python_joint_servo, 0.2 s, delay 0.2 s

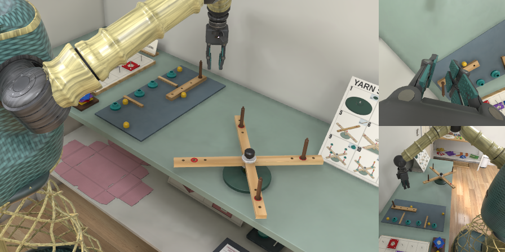R joints 117 7 42 80 -49 -59 -4, 837 27 178, -2 -2 -100, -80 60 0, 30. Torso joints 688. Base. Camera -237 -1224 1109, 49 63 -60, 80 -59 2
arm.servo_j([2.043, 0.128, 0.734, 1.400, -0.858, -1.032, -0.075])
arm.gripper.move(0.030)
torso.move(0.688)
base.move(0.000, 0.000, 0.000)

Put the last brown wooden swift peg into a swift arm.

arm.servo_j([1.948, -0.021, 0.774, 1.185, -0.828, -1.076, -0.075])
torso.move(0.687)
